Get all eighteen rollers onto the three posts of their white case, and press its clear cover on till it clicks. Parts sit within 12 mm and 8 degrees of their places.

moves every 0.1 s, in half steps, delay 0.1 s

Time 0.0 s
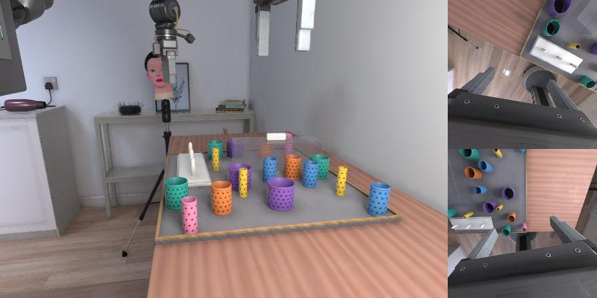C516 R521492368500600500535500406110e492413313 L453508484500600500535500406110e396422499

hold
B500500495
B500500483
B500500467
R501500494 L503498495 B500500452
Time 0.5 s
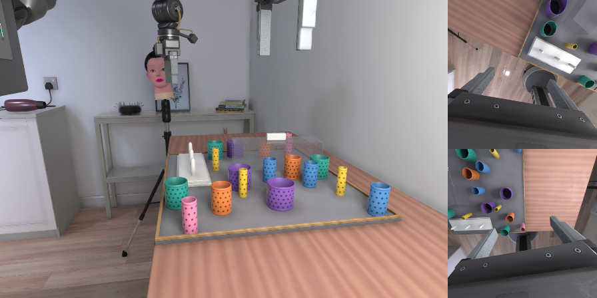C516 R521492362500600500530499405110e491413307 L459508481500600499530499405110e403422498

L504498493 B500500441
B500500433
R499500497 L501500498 B500500429
B500500432
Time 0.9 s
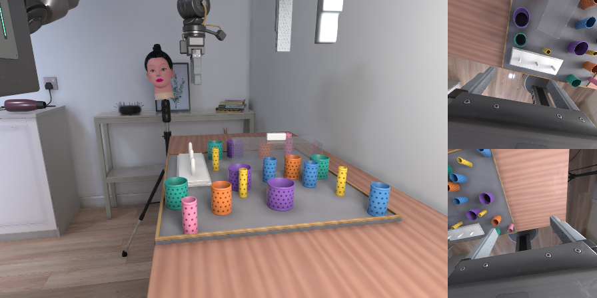C516 R521492332500600500511500401110e480413285 L484508461500600500511500401110e431422489

B500500437
B500500447
B500500459
B500500474
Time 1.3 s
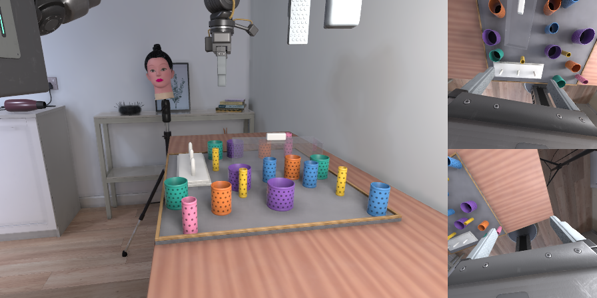C516 R516492308500600500495500400110e468413269 L500508442500600500495500400110e453422478

R500498504 L497500505
R500498507
hold
L499500502
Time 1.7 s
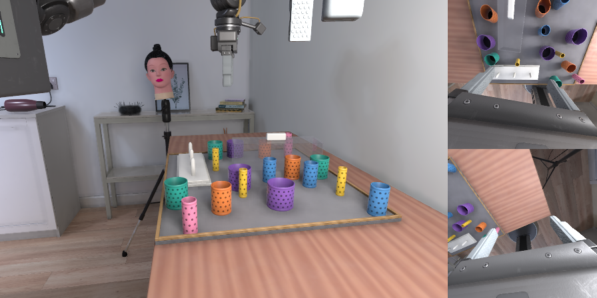C516 R515492306500600500493500400110e467413268 L501508440500600500493500400110e455422477

hold
hold
hold
hold
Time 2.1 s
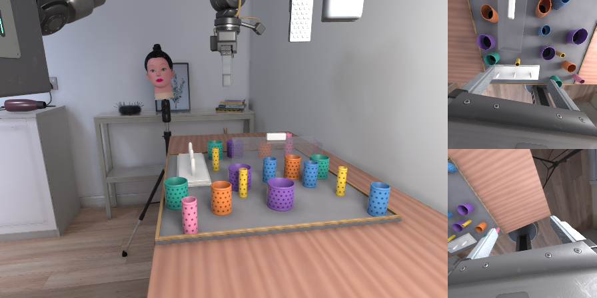C516 R515492306500600500493500400110e467413268 L501508440500600500493500400110e455422477

L499502502500502500460
L496514502500506500460
L492528502500512500460
L488552504500524500460
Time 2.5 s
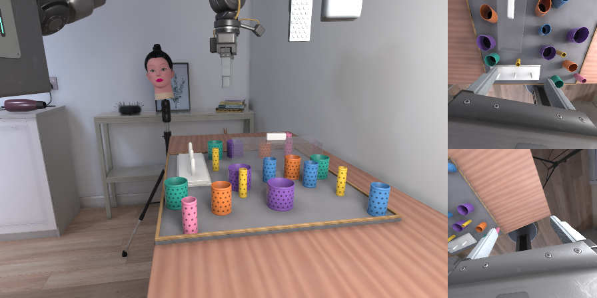C516 R515492306500600500493500400110e467413268 L500511440500600500489500401084e455424478

L484570507500534500460
L481580507500538500465e509552520
L481582507500538500500e508558521
L481584507500538500500e506560520
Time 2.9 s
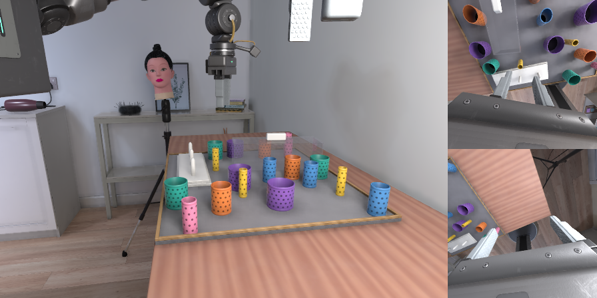C516 R515492306500600500493500400110e467413268 L497527442500600500464500407035e457434481

L479584508500540500500e505564519
L480582506499540497500e504566517
L481580507498536499500e503566514
L487566506500526500500e500550512
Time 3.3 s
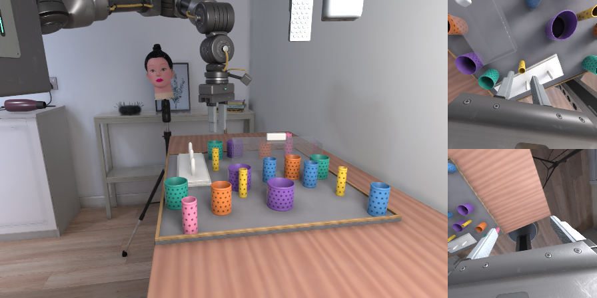C516 R515492306500600500493500400110e467413268 L492546444499600500437499422035e458447485

L492548505500516500500e501542506
L497526501
hold
hold
